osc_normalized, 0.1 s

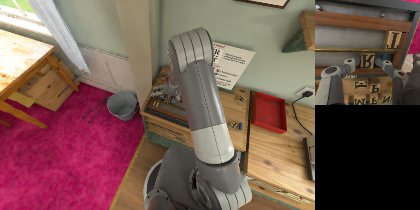R 522 293 47, 0 12 -99, 1 99 12, 44, tips 0 -35 176, 30 122 159, 0 32 178, -30 123 158. Base. Camera 2 182 877, 46 17 -87, 35 -94 0

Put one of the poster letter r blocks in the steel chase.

[-0.001, -0.004, 0.012, 0.096, 0.000, 0.000, 0.42, 0.000, 0.000, 0.000, 0.000, 0.000, 0.000, 0.000, 0.000, 0.000, 0.000, 0.000, 0.000, 0.000, 0.000, 0.000]
